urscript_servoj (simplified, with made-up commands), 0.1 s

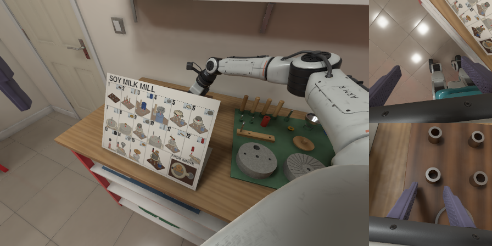R joints 92 47 -109 59 118 -47 -33, 675 -346 51, 43 30 -85, 57 -82 0, 54. L joints 146 27 -116 86 -42 98 -129, 416 145 373, 0 0 -100, 0 -100 0, 128. Torso joints 400. Base. Head -30 43. Camera 142 -41 494, 63 -37 -68, -50 -87 0
right: servoj([1.6010, 0.8281, -1.9081, 1.0346, 2.0585, -0.8233, -0.5816])
right: rq_move(147)
left: servoj([2.5458, 0.4636, -2.0305, 1.4934, -0.7406, 1.7111, -2.2591])
left: rq_move(0)
set_torso([0.400])
set_base([0.000, 0.000, 0.0000])
set_head([-0.5251, 0.7517])

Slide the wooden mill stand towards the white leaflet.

right: servoj([1.5929, 0.8055, -1.8996, 1.0032, 2.0644, -0.8307, -0.5895])
left: servoj([2.5452, 0.4638, -2.0308, 1.4928, -0.7411, 1.7111, -2.2601])
